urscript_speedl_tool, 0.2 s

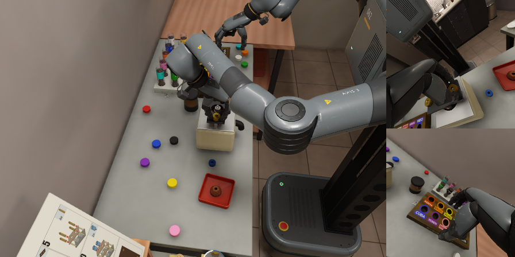R 135 646 968, -1 100 0, -99 -1 16, 73, tips 17 2 123, 28 91 125, 6 91 125, -13 40 67. L 62 665 619, 0 100 0, -100 0 1, 19, tips 18 -26 124, 25 -63 125, 6 -61 124, -14 -43 56. Base. Camera 1642, -2 76 65, 100 2 0

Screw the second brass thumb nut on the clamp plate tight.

speedl(in_tool([0.000, 0.000, 0.000, 0.00, 0.00, 0.00]), a=5) # right
rq_move(61) # right
set_thumb([0.000, 0.000, 0.000]) # right
set_index([0.000, 0.000, 0.000]) # right
set_middle([0.000, 0.000, 0.000]) # right
set_ring([0.000, 0.000, 0.000]) # right
speedl(in_tool([-0.001, -0.002, -0.006, 0.01, 0.01, -0.44]), a=5) # left
rq_move(195) # left
set_thumb([-0.003, 0.014, 0.002]) # left
set_index([0.001, -0.015, 0.001]) # left
set_middle([0.000, -0.009, 0.001]) # left
set_ring([0.000, 0.000, 0.000]) # left
set_base([0.000, 0.000, 0.00])
